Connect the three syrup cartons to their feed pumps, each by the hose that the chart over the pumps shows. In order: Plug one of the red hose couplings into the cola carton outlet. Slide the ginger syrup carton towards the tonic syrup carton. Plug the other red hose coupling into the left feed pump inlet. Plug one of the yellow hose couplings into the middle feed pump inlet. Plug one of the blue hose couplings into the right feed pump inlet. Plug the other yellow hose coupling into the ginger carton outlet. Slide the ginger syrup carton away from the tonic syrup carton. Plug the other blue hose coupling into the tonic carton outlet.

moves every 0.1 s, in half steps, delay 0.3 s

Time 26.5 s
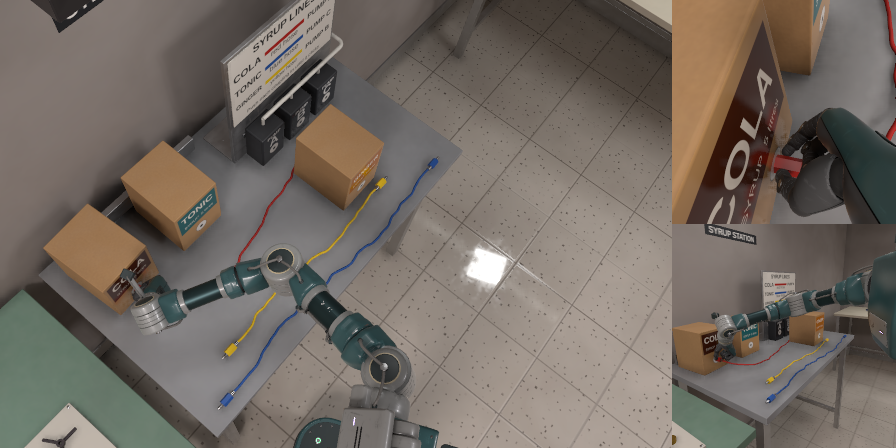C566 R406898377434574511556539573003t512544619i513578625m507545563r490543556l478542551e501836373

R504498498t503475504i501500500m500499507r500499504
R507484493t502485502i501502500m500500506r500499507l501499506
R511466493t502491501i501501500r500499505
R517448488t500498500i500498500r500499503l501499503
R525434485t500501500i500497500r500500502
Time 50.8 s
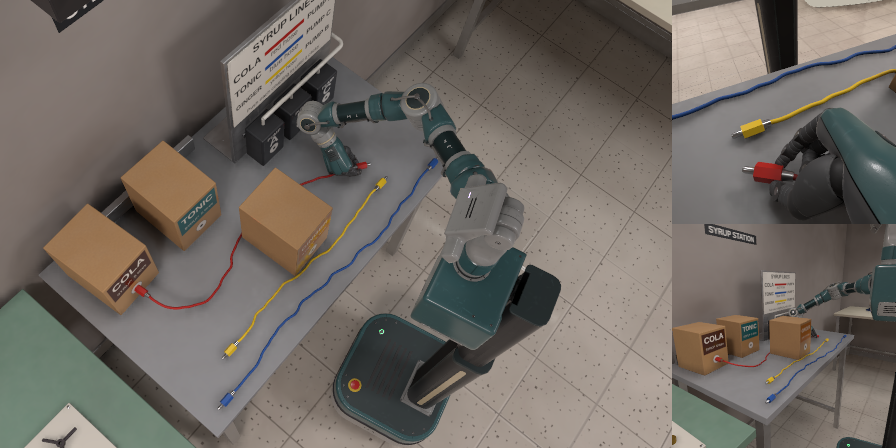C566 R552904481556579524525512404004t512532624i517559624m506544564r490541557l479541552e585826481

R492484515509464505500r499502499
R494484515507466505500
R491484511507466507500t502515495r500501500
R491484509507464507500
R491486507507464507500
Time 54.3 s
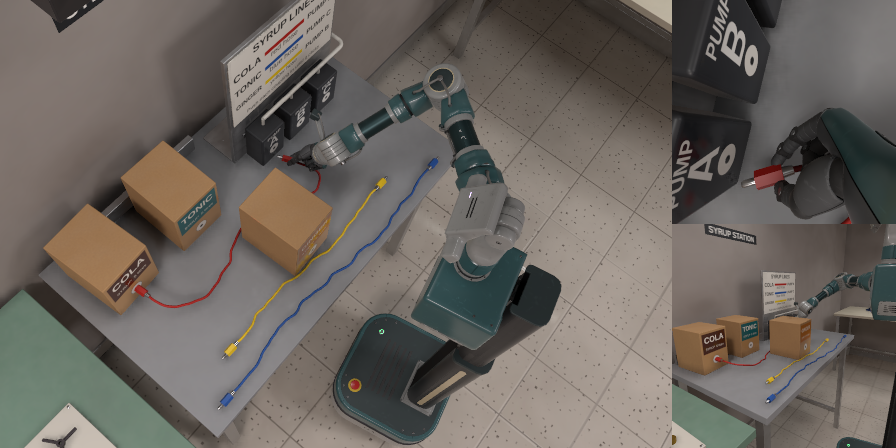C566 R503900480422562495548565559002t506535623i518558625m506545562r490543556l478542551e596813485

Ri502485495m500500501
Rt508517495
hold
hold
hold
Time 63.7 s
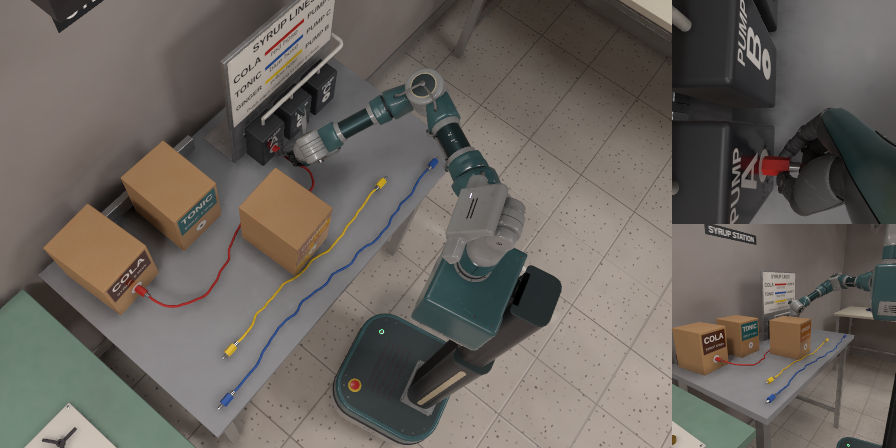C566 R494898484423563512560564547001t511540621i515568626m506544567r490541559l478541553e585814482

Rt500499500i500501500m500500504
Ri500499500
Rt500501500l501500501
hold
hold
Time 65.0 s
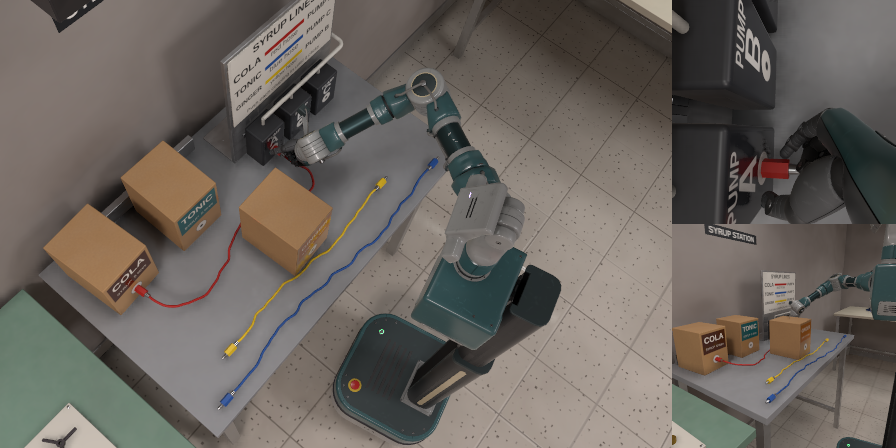C566 R494899485423562512559565548024t515519625i515574625m506543574r490540567l479539560e586814482

R547444489504514496500r501500499
R555450488503522492500e521468504
R555468490505530487500e504474500
R555480490506534485500
R557486490506536485500
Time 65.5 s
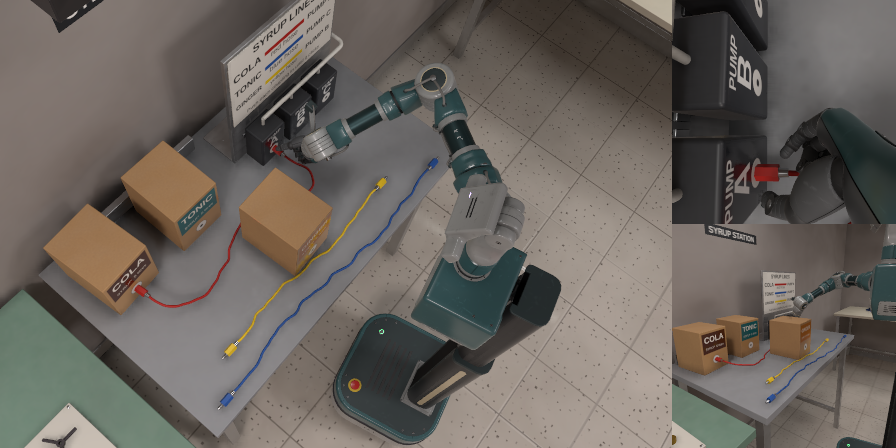C566 R503889484425564518564562545024t515519625i515574625m506543574r490540566l478539560e592808484

R561488491504536483500
R565490491502536484500
R567492489502536484500
R569496486502536484500
R569500486502536484500
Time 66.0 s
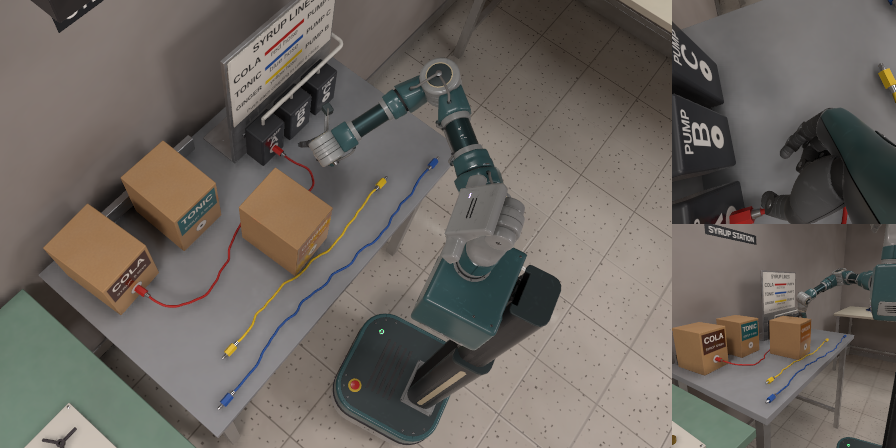C566 R519885483444572542583550524024t515519625i515574625m506543574r490540566l479540560e592806484

R569504484500536484500
R568510478500536484500e506506503
R568514476500536484500e500508500
R563520473498536484500
R557524470496534484500
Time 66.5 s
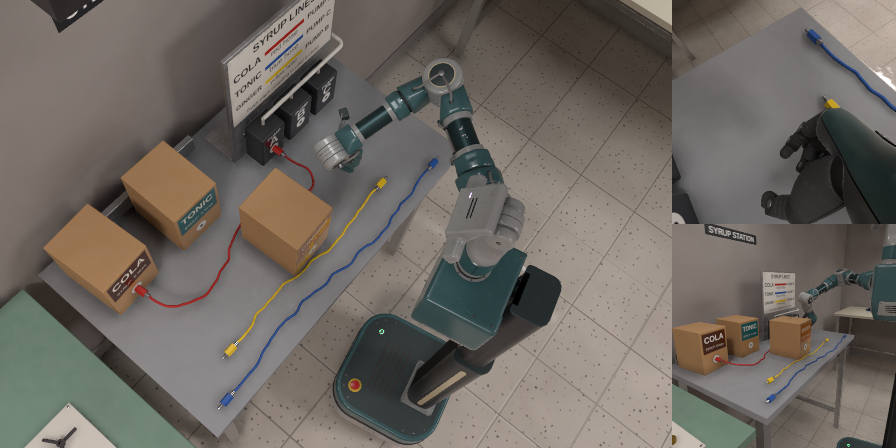C566 R537884481469577556592538498024t515519625i515574625m506543574r490540566l479540560e594807484

R553528466496534484500
R548530462496536484500
R542534459494536485500
R535536456494534487500
R528534459495530489500
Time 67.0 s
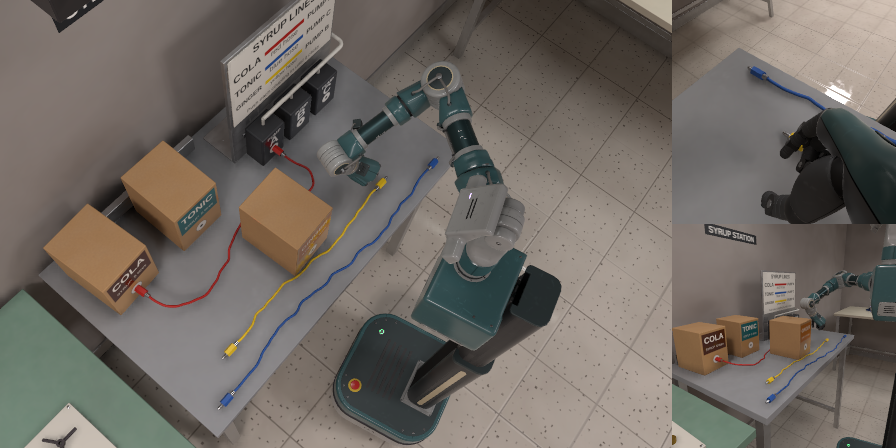C566 R555891474500580559591524466024t515519625i515574625m506543574r490540566l479540560e594811484

R521526468495524490500
R514516478495516494500
hold
R502502496500502500500
R500500498
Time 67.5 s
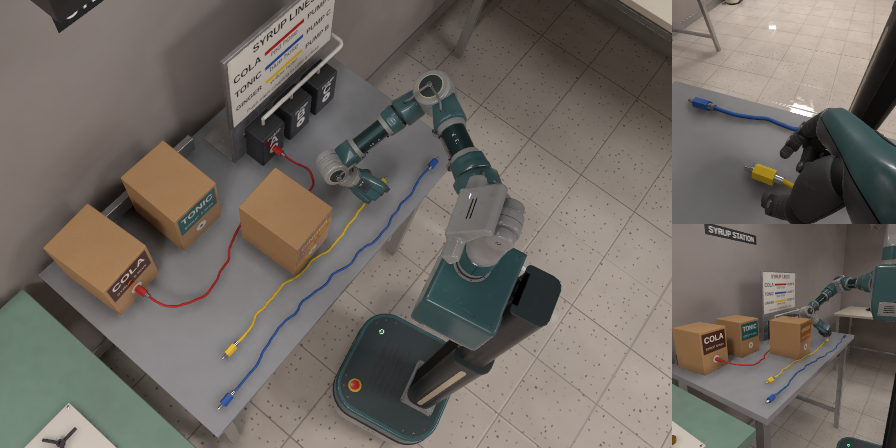C566 R565900464527581551579511440024t515519625i515574625m506543574r490540566l479540560e591818484

hold
hold
hold
R500498498
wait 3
R504514504t500501500i500499500
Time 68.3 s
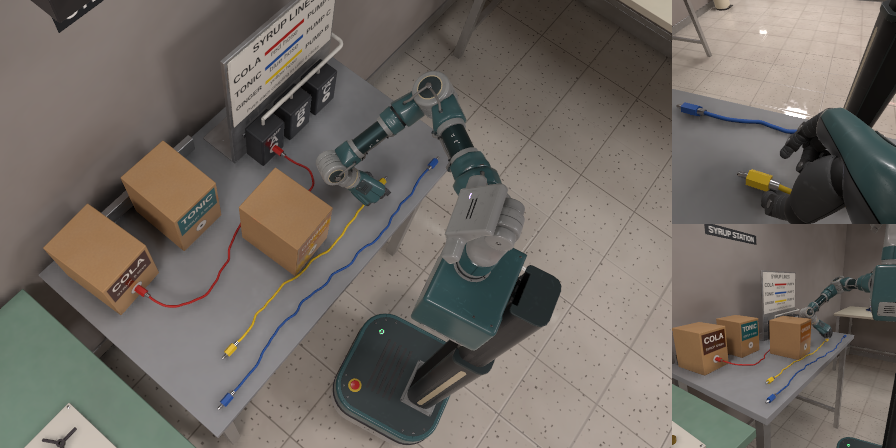C566 R566901463529582550577510438024t515519625i515574625m506543574r490540566l479540560e591819483

R509530511t500510498i501491499m500500499r500500499l500500499
R511536513t500503500i500498500m500500501r499500500l500499500
R511532509t500507499i500494499m499500500e494510497
R507528505t501518495i502483495m500500497r500501498l501500498
R504522504t500498500i500501500m500501500r500500501l501500500
R504514500i499507502m500500501r500500501
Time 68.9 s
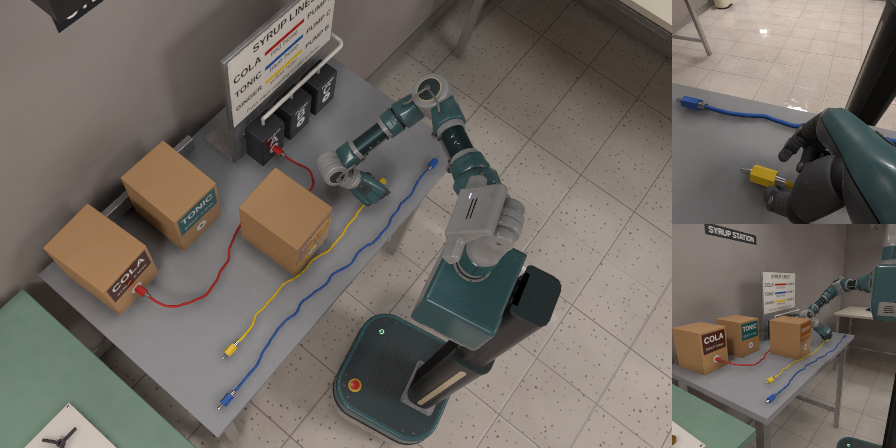C566 R567906465530582550577510437016t515525624i516569625m506543574r490540565l478539559e591821483

Rt498489503i498511503m500500502l500500501
Rt499495501
R502502500500500500500t500503500i499504501
Rt500508500i499500501
Rt500507500i499499501
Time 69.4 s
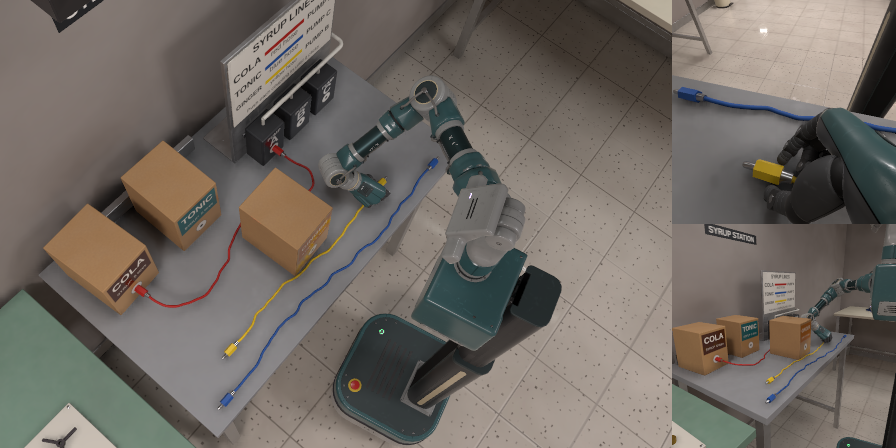C566 R568910466530581550577510438015t515524624i516565624m506543574r490540566l479539559e590823483

Rt500506500i499499501
R500504500t500505500i499498501
Rt500501499i499501500
Rt501513496i501489496m500500499r500500499l500500499
Rt503525490i504477490m500500497r500500497l501500497
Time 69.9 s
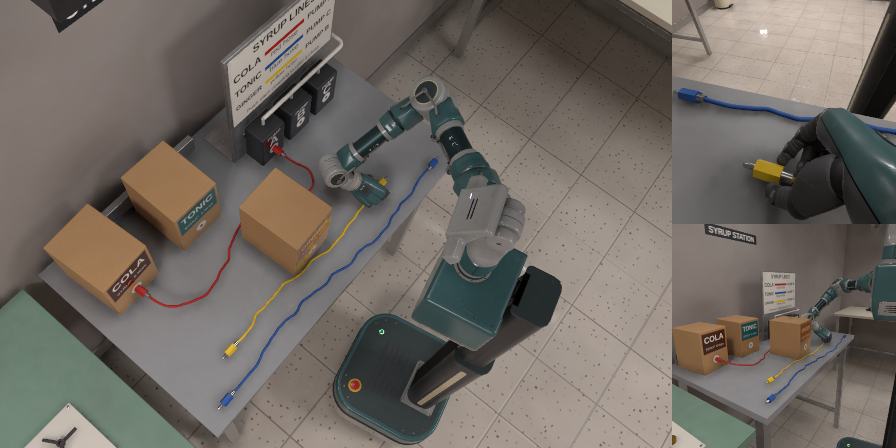C566 R568910466530582549577509437009t515529625i516563625m506543574r490540566l479539559e590823483

Rt504533485i506469485
Rm500500497r500500497l501501497
Rm500500497r500500497
Ri505472487m500500497l500500498
Ri505473487m500500497r500500497l500500498
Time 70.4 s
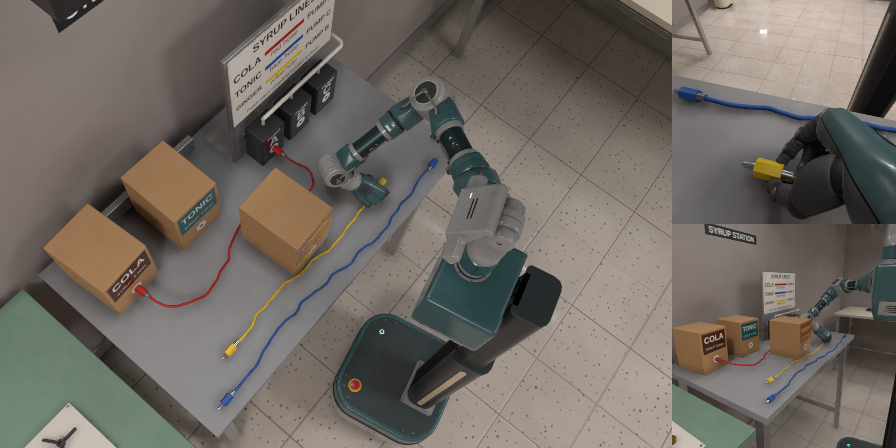C566 R568911466530582549577509437004t515533624i517560624m506543572r490540563l479539557e590823483

R500498498
R500484498m500500497r500501497l500501498
R500466500500498502500t504528488i504475489m500500497l500501498
R494448515502490504500t504521492i502482493m500500497r500501498l500501498
R487440532505480506500t503513496i501489497m500500497r500501498l500501498
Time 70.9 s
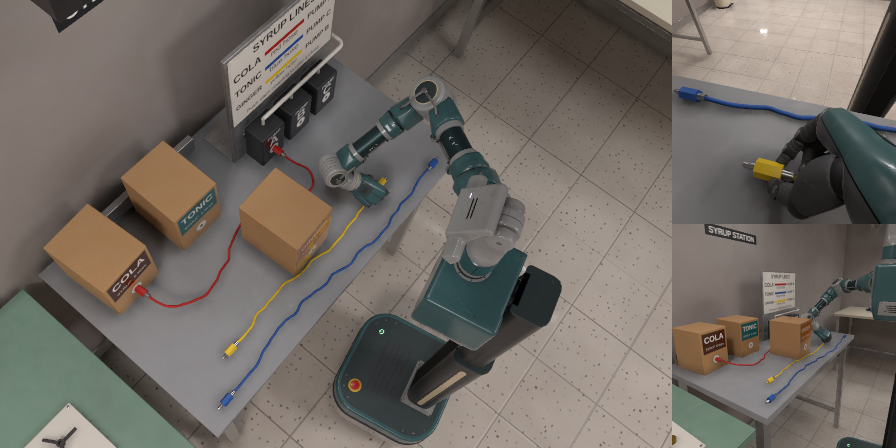C566 R568911466530582550577510437004t515533624i517560624m506544567r490540559l479540554e590823483

R482448538505472510500m500501498
R478462537503466512500t504517494i503485495r500502499
R477472533503464512500t504521492i504481492m500501500
R477478529506464513500t503517494i503484494
R477482525504464514500t502515495i501486495
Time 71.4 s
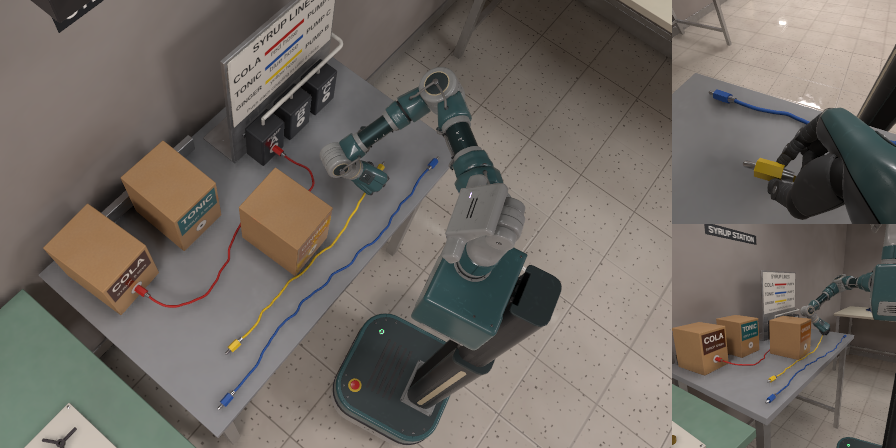C566 R565898473518582555585515449005t515533624i515561625m507544563r490541556l478542551e595815485

R476484523502464514500t502513496i500488496
R476488521502464514500
R476490519502466514500
R474492519502466514500e528490503
R474494521499464512500e532492502
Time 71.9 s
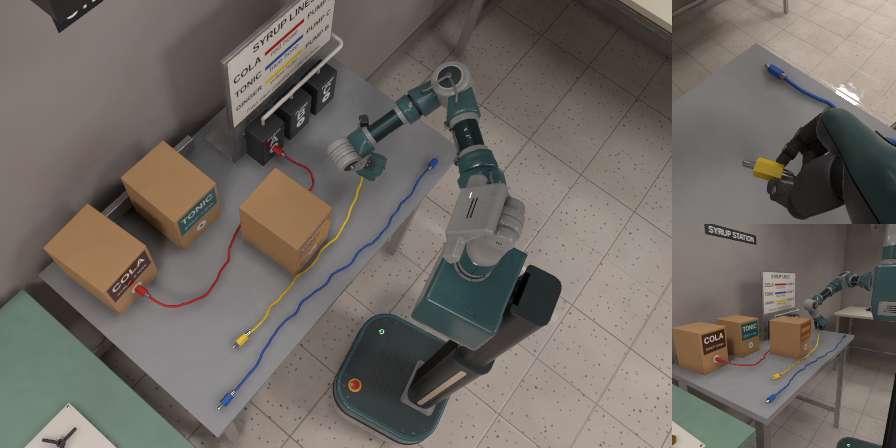C566 R557893481488581558594528480005t515533624i516561624m507545562r490543556l478542550e602811486

R474496519497464512500e536498502
R474498519498464514500e549514503
R472500519498464514500
R472502519497464512500t502516495i502487495
R470504519495464513500t503519493i503483494
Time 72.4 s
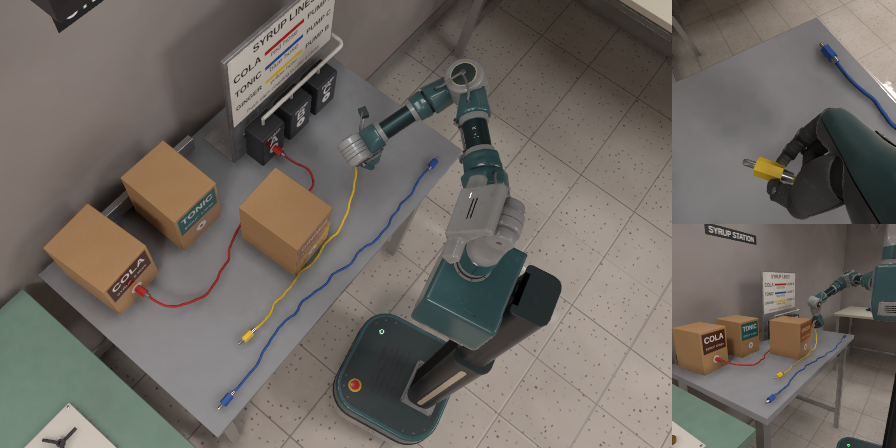C566 R548891487460578548591539511005t515532624i516561624m507545562r490543556l478542550e610809487

R468506520495464513500t503523491i503480492
R468508522493466513500t504526489i504477490
R468510522493466513500t504528488i505474488
R466514524493464513500t504531486i505471486
R462516524491464511500
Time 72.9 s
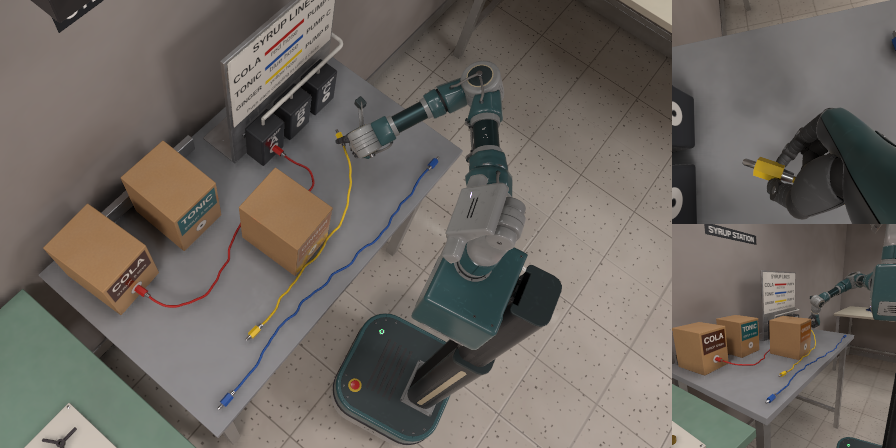C566 R538892493436573525575552541005t515533624i516561624m507545562r490543556l478542550e621812486

R459520527491466511500t505532485i505470485
R457524529493468509500
R465520526495480507500e474502505
R472510519e474498503
R485502508e482500502
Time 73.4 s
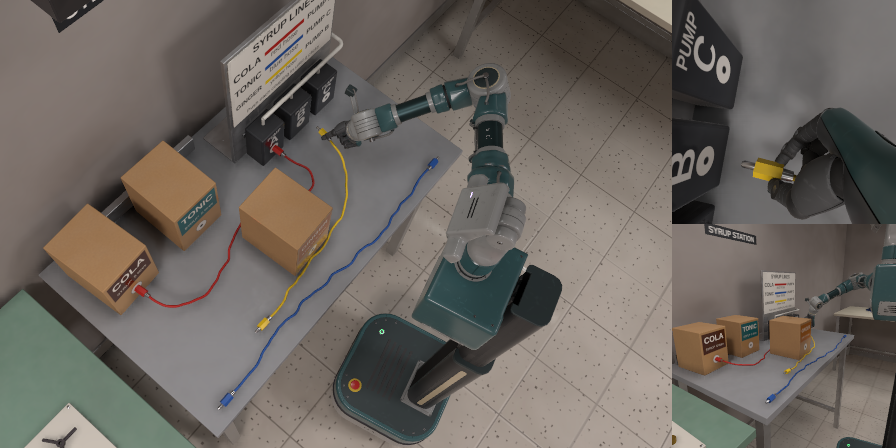C566 R528896499425567500555562556004t515533624i517560624m507545563r490543556l478542550e623813486

Rt505529487i505474488e492502501
R502498498t503522492i503481493m500500499r499501499
Rt503514496i502488496l500501500
hold
R500500498
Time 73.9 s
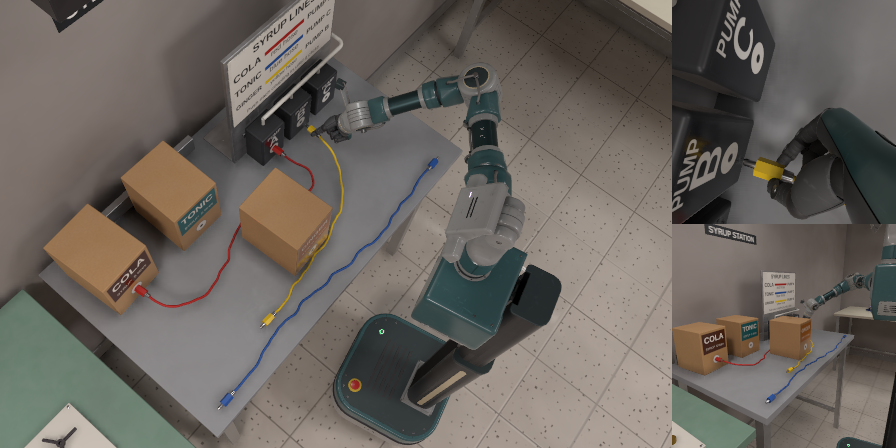C566 R521899503424564491548565559004t515533624i516560624m507545562r490543556l478542550e618813487

R492502499m500500501
R486504502
R486502504
R489500505
R491498507500498500500t500515495r500500501l501499500
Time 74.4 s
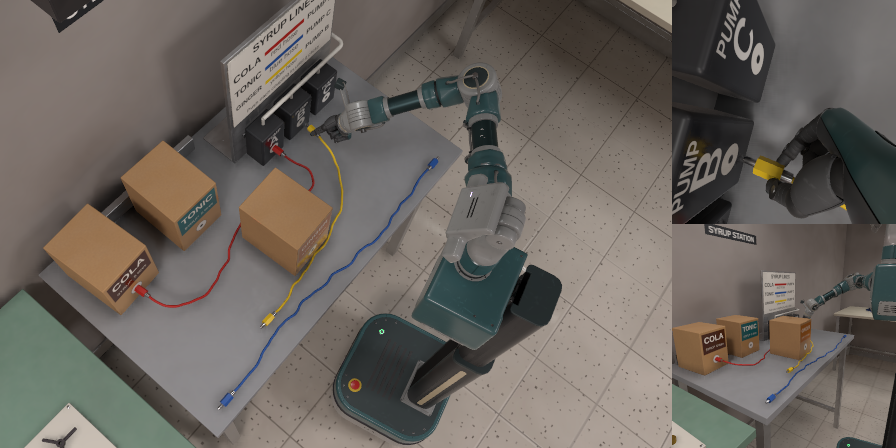C566 R521900503424564491548565559005t516533624i516561625m507545562r489544555l478543550e617814487

R493496507500498498500
R493494507500498498500
R490492505498496498500
R489492505
R485492506500500498500t504518494i503483494
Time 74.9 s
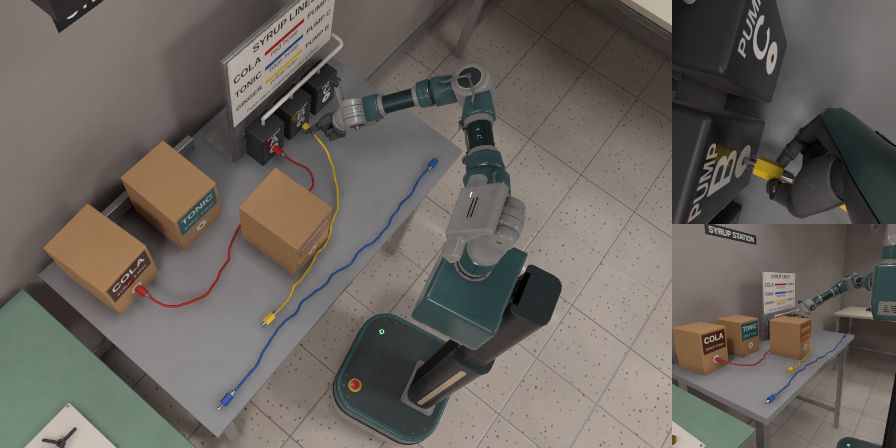C566 R517900506424565491548565559005t515533624i516561625m507545562r490543556l478542550e614814487

Rt505521492i504479492
Rt506524491i504476490
R496496498t505526489i504473488
Rt506528487i501469484
Rt507529487i498468483
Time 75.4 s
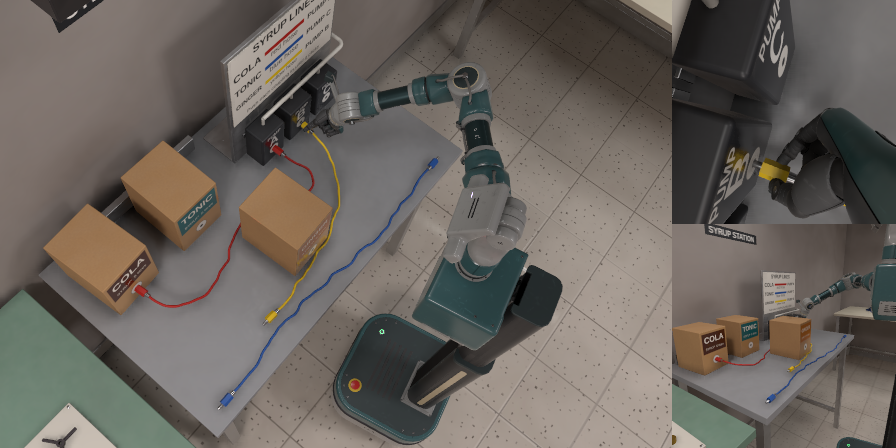C566 R515899507426566489549564559004t514534624i516561625m507545562r490544556l478542550e611813487

Rt509528487
Ri505469484
hold
hold
hold
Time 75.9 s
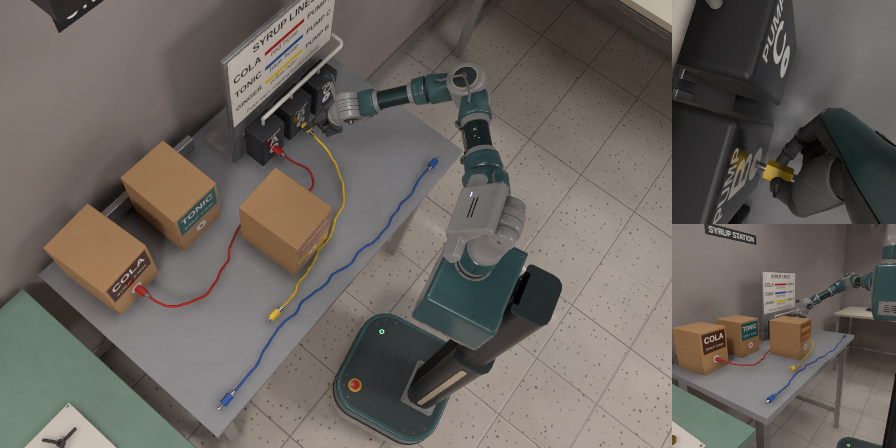C566 R515899507426566489549564559003t514535624i516561625m507545563r490544556l478542550e611813487

hold
hold
hold
hold
hold
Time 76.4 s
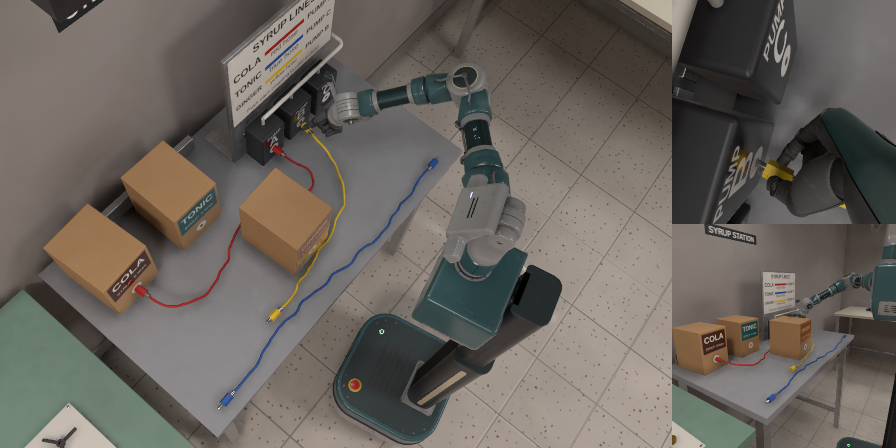C566 R515899507426566489548564559002t517535624i516560624m507545563r490544556l478542550e611813487

R490490499t503529486i506470485
R482482498
R476482503
R471484507
R471486511t503529486
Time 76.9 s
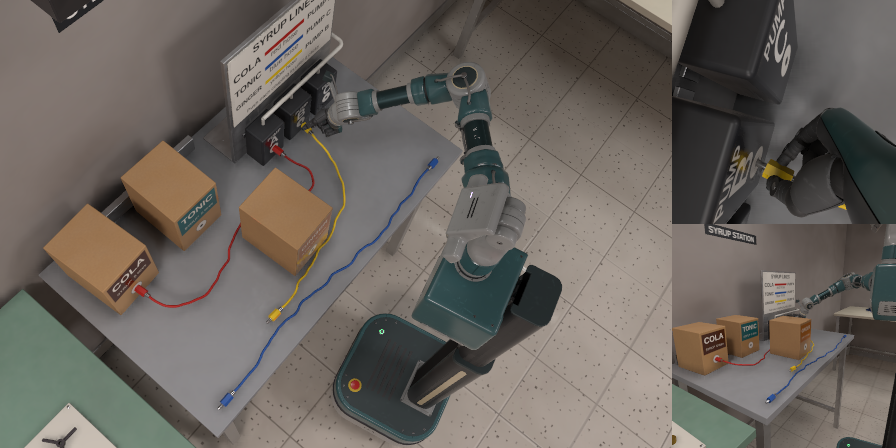C566 R514899507426566489549564559002t517536623i516561624m507545563r490544556l478542550e610813487

R477492507
hold
R484490498t504526488
hold
hold
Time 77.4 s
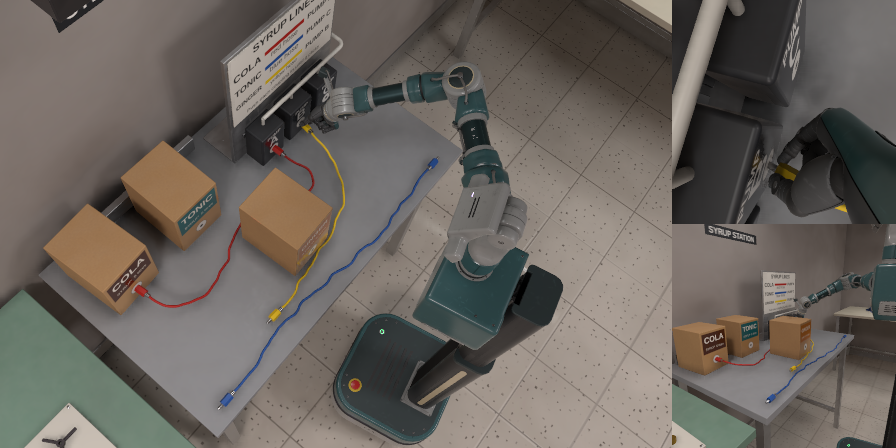C566 R512898509427567489550564559001t515538622i515565625m507545563r490544556l478542550e607813486

R479490508t506536479i510454472
R474490517t506538476i511452469
Rt507539475i511452470
hold
R483494508
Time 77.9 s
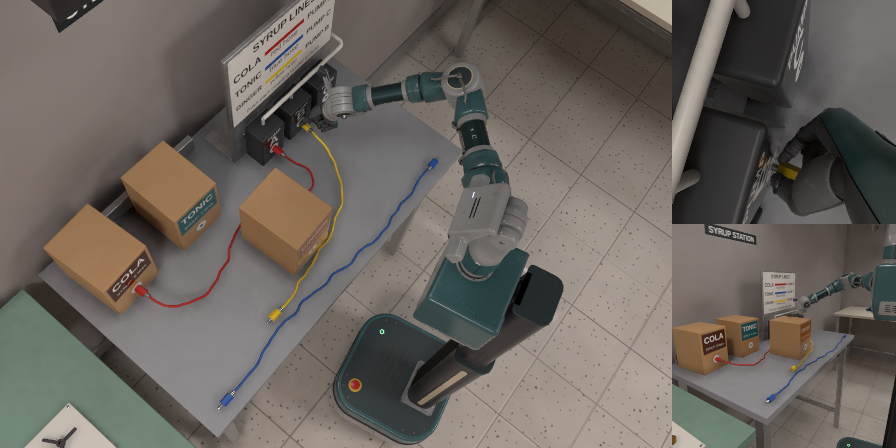C566 R511897510427567489550564559000t513541622i515567625m507545563r490544556l478542550e606813486

hold
hold
R489494505
R492496503t506527484i508458481
R496498502t502510496i502484497e506496501
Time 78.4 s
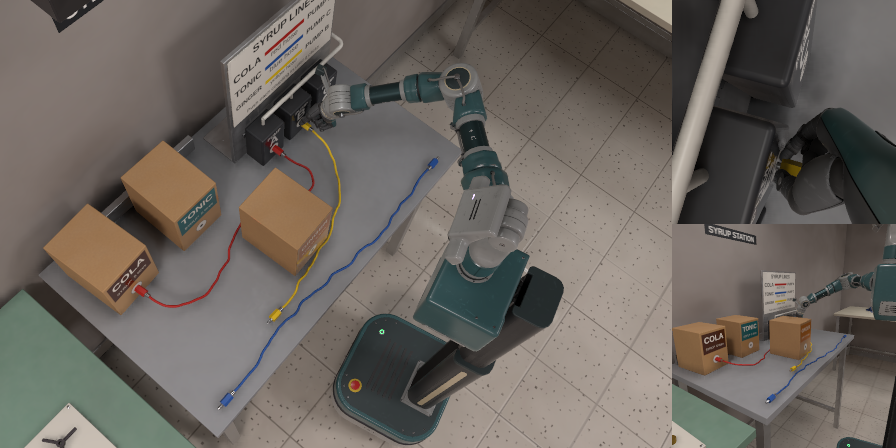C566 R510897510427567489550564558000t513544620i514570625m507545563r490544556l478542550e605813486

R502502504502498504500t500499500i500501500e506498501
R504504504i500502500e508502501
R508504501502500504500t500500499i500503499e510504503
R519506494507508507500t501500499i500504500e522504502
R528506483511514511500t501494500i500507500m500499502r500499501l500499501e532504502
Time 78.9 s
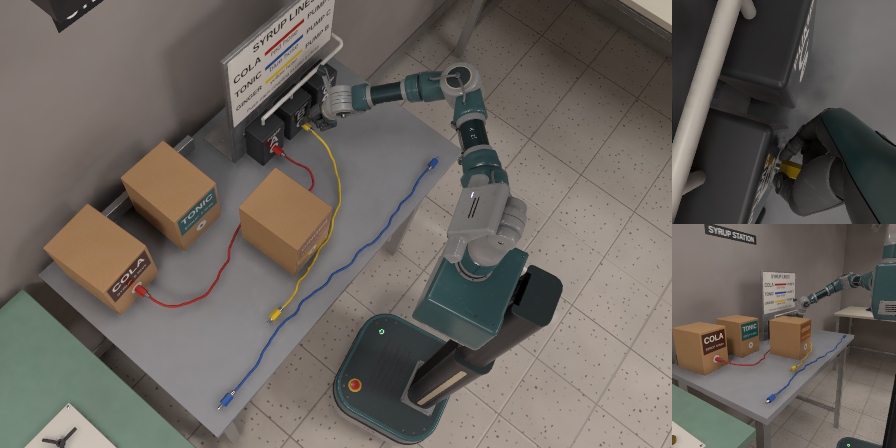C566 R510898510426566488548565559002t512540621i514570625m507545563r490544556l478542550e607813486

R522502481509510509500t501484502i500507501m500499506r500500503l500499503e524504501
R511498491t502481502i501503500m500498507r500499504l501498506
Rt502486502i501499500m500499507r501496505
Rt501496501i500497500m500500505r500498505l500500502
Ri500497500m500501504r500499505l500500502
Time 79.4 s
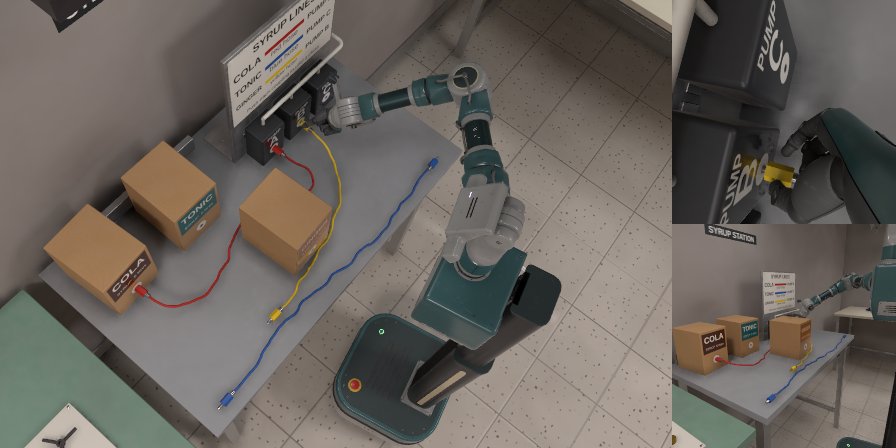C566 R514898509421561497548564560022t514524623i515578625m507543568r490543559l478540554e612813487

Rl501499502
R504498496l501499503
hold
hold
hold
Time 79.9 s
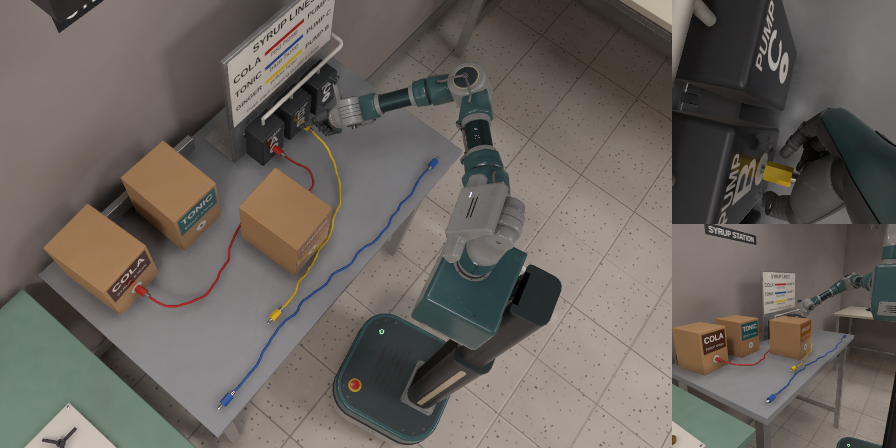C566 R514898509421562497548564560024t515519624i515574625m507544574r490540565l479539558e612813487

R505506491493500507500i500499500
R511514487487500511500t501508499i501493499m500500499r500500499l500501499
R511510491491500507500t500502500i500499500m499500500r500500501l500501500
Rt500504500i500497500l500500501
Rt499503501i499498501m500500501
Ri500497500
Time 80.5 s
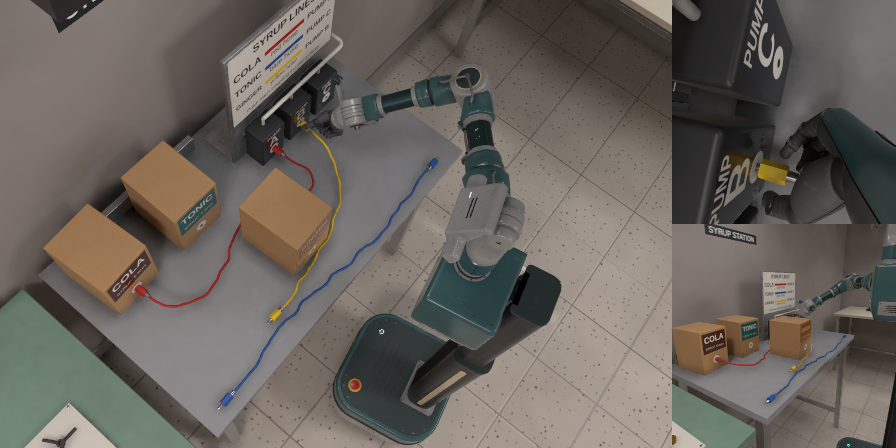C566 R515900508419558494545569556021t515521624i515572625m507544574r490540566l479539559e614814487

Rt500504500i500495500r500500499
Rt500506500i500495500
Ri500496500
Rt500505500i500495500
Rt500500499i500495500
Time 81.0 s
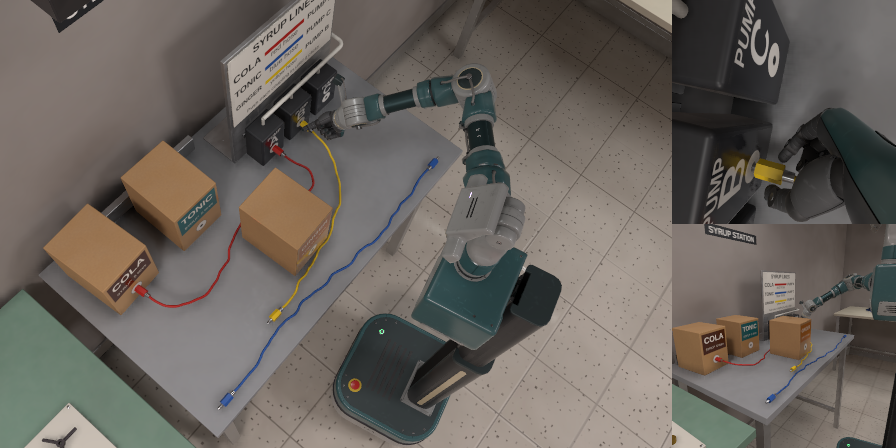C566 R516900507418557493545570555014t515527625i515568625m506544574r490540567l478539560e615815487

Ri500495500
Rt500503499i500497499
Rt501517495i502487495m500500498r500500499l500500498
Rt503530489i504476489m500500497r500500497l501500497
Rt504536484i506469484m500500497
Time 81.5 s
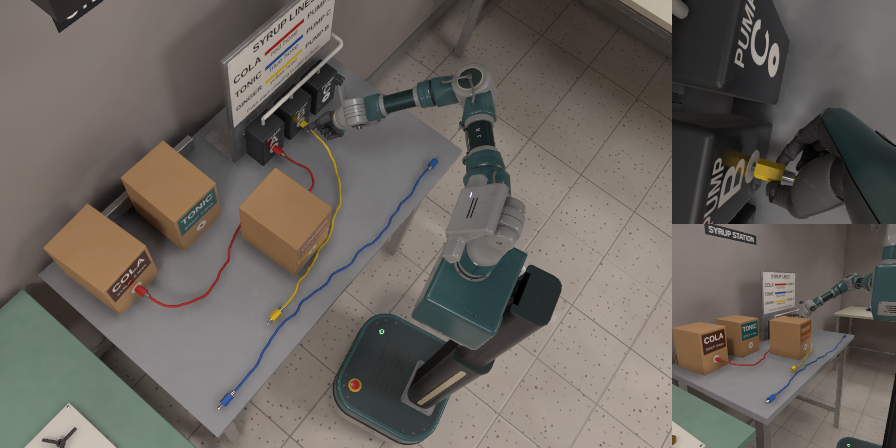C566 R516900507418557493545570555007t515530624i515561626m506544574r490540566l478539560e615815487

Rm500500497r500500497l501501497
Rt504533484i502468483m500500497r500500497
Rm500500497r500500497l501501498
Rt506533484m500500497r500500497l500500498
hold
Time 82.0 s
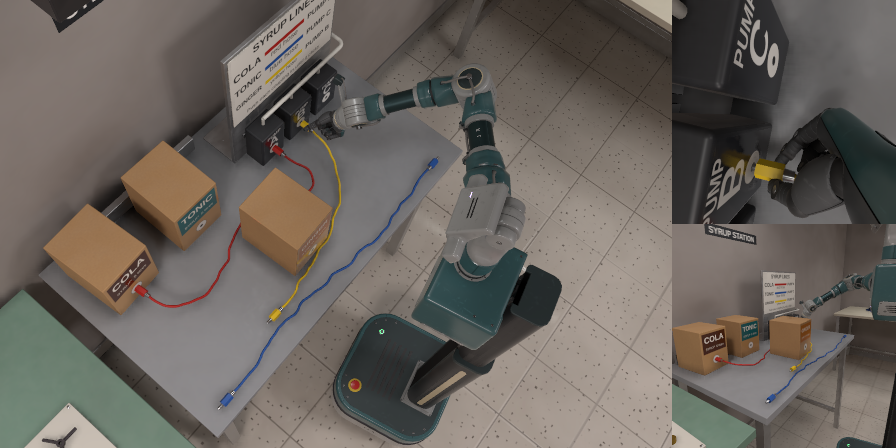C566 R516900507418557493545570555003t514533624i517560625m507544570r490540562l479540556e615815487

Ri506469484m500500497r500501497l500500498
R500498496t508539480i508464480m500500497l500501498
R491492495t509545473i510458472m500500497
R479484494t509546471i510457470m500501498r500501499l500501499
R474482499m500501498l500501499
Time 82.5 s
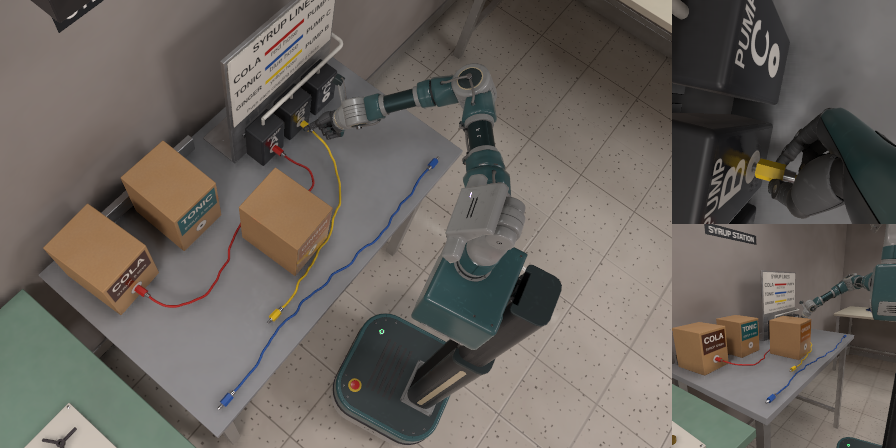C566 R516900507418557493545570555003t514534624i516560625m507544566r490541558l479540553e615815487

R473486507t509542474i511452468r499501499
R475490511t509535479i513447466r499501499
R477492515t509536477i512447469r500501499
R477494515
hold
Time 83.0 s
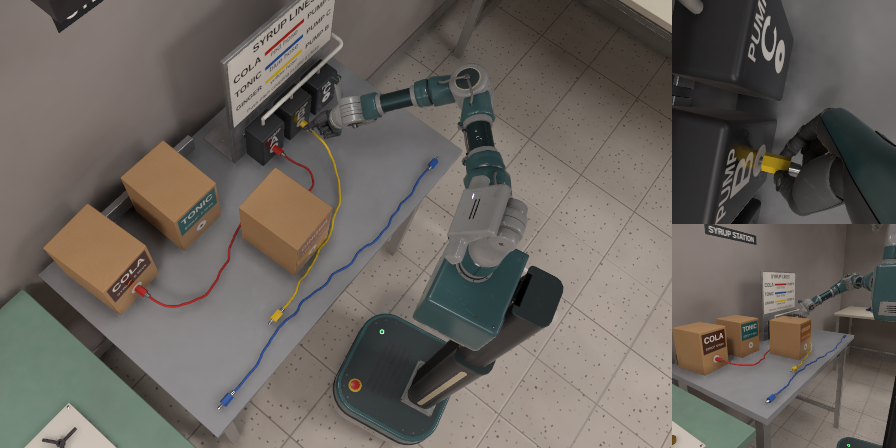C566 R513898507419558493546570554000t513543620i514569625m507545562r490542556l478542551e612814487

hold
R480488504
R480484500
R478484502
R475484507
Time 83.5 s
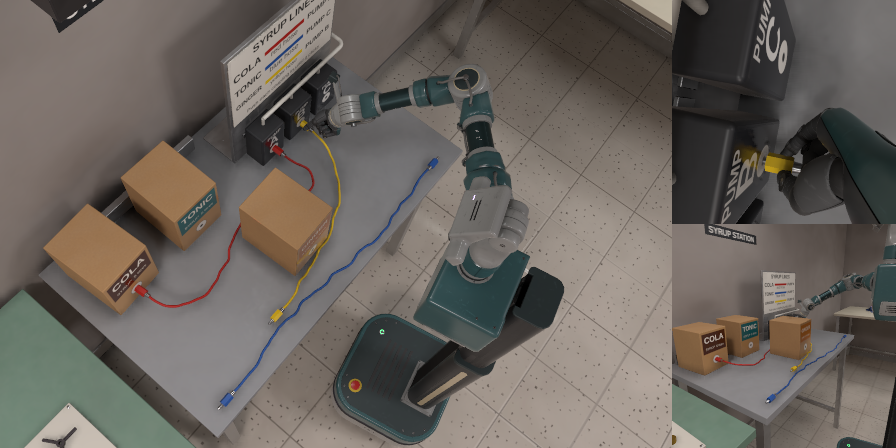C566 R513898507419558493546570554000t510545620i514570626m507545562r490543556l478542551e611814487

Rt511530479i513443468
hold
R477488509
hold
R479488506
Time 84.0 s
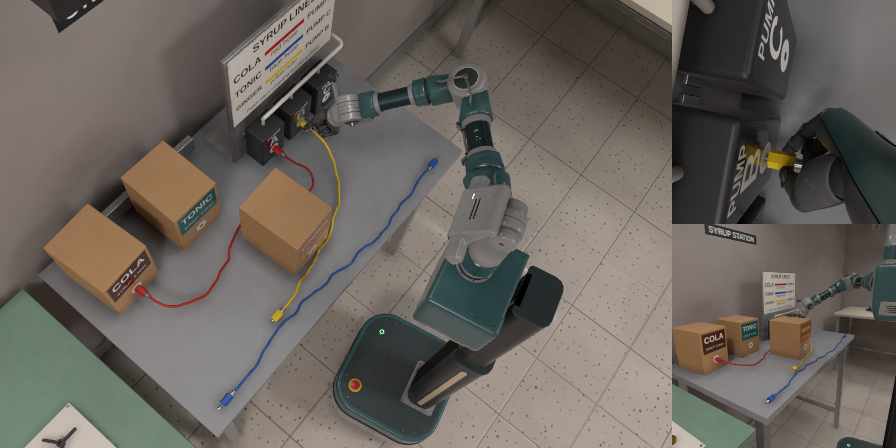C566 R512897507420559493547570554000t510549618i514575626m507545562r490543556l478542551e611814487

R480484502
R479480496
R476480499t511527482
R472482505
R475484507
hold
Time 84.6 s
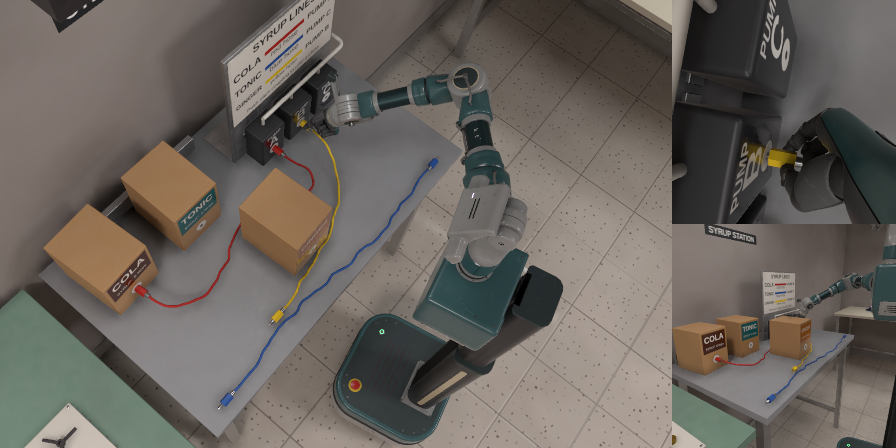C566 R512897506419559494547570554000t511552617i513577625m507545562r490543556l478542551e611814487

Rt508522484
hold
R484486504
R490490499
R496496498t506517489i509448481
R502506502t502506497i503481498
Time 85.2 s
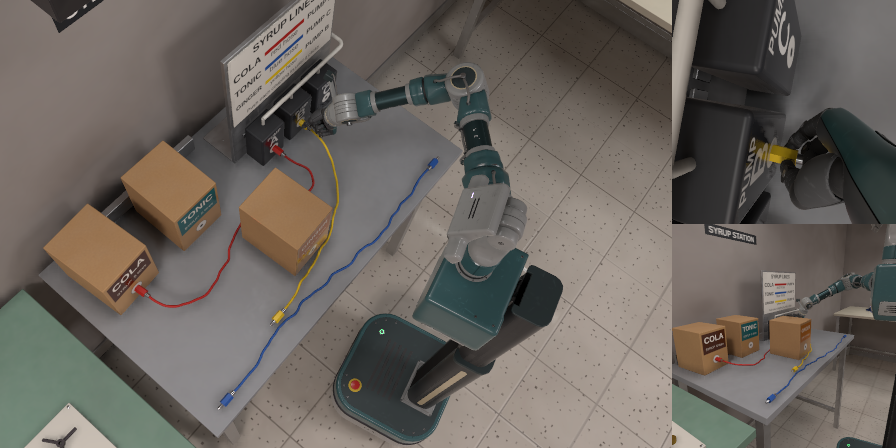C566 R510896506419559493547570554000t512555616i513580625m507545562r490543556l478542551e609814487

R507514507t499500500i500501500
R505512506t499502499i499504500
Rt500502498i499505499
Rt501502498i500504500
R502508502t501501498i500504500
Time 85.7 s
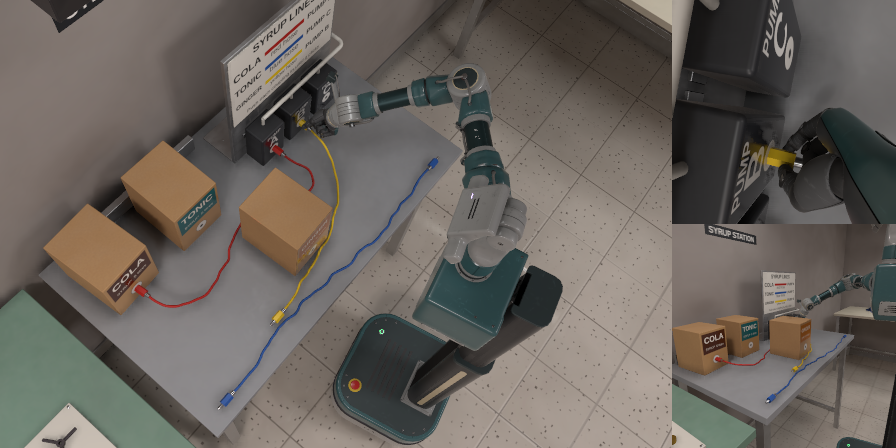C566 R511897507418557493545571555000t511549618i513579626m507545562r490543556l478542551e611814487

Ri500501500
Rt502504498i500498500
R504502500t502494502i500501500m500499503r500499502l500499501e498496500
R514490500t503479505i501501500m500499506r500497503l501497503e514492500
R526474501t504476505i501495500m500500506r500498506l501498505
